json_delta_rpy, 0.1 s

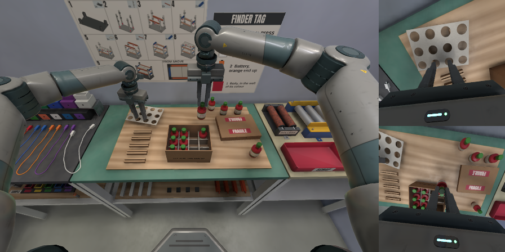R 635 -57 210, 2 0 -100, 0 -100 0, 19. L 701 266 60, 0 0 -100, -22 -98 0, 38. Base. Head 0 48. Camera 136 1 612, 67 0 -74, 0 -100 0

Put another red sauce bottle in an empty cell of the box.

{"right": {"position": {"x": -19.7, "y": -2.0, "z": -1.1}, "grip": 0.10}}
